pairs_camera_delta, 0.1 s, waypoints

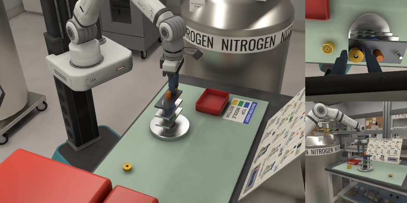R 76 -53 1349, 4 81 58, -31 56 -77, 36. Base. Camera 900, -5 -82 -57

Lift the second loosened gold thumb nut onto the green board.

position x=+0 y=+0 z=+0 rotation rx=+0.5 ry=+7.7 rz=+5.3 | base forward=-1 left=+0 turn_left=-0.1
